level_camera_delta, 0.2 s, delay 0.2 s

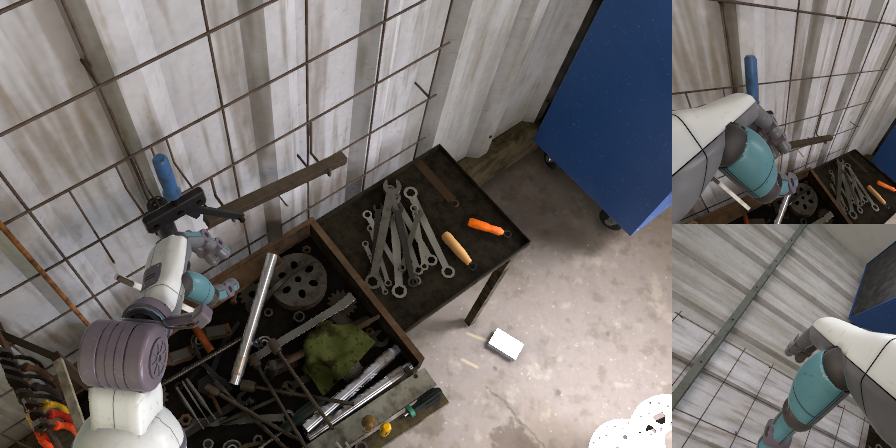R 513 662 509, -88 1 47, 47 3 88, 119, tips 21 -14 152, 30 130 154, 6 130 155. L -143 953 417, 52 80 31, 41 8 -91, 32, tips 22 -32 153, 30 -84 154, 6 -85 154. Camera 1495, 3 89 46, 100 -3 0

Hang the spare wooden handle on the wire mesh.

R500500500t500500500 L595524538504528516503t500502501i500498500m500499501
